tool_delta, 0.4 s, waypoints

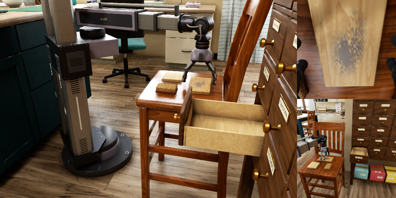R 233 410 1083, 0 100 0, 96 0 -27, 122, tips 18 -69 146, 18 68 147, -18 68 147, -18 -68 147. Camera 1069, 0 42 91, 100 1 0

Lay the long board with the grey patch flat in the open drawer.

R500500521500500500499t500500500i500500501m500500501r500500501
